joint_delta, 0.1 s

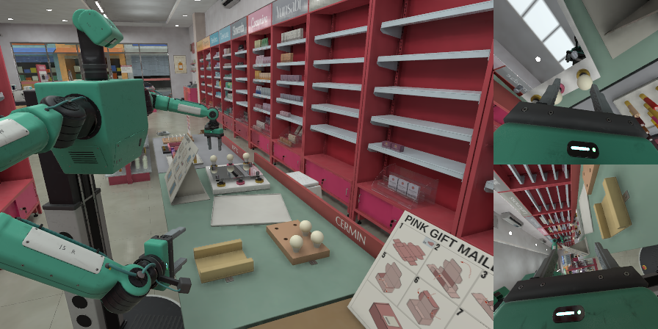R joints 55 86 -99 105 3 56 -46, 412 -349 184, 22 96 -16, 1 -16 -99, 74. L joints 98 111 -112 99 85 -76 -124, 302 718 168, 1 0 -100, -92 39 -1, 60. Torso joints 751. Base. Camera 646 -1004 618, -8 95 -30, 100 8 -2

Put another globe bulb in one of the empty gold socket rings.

R497497498496502501496500 L519478475549483500664500 T503 B500500500
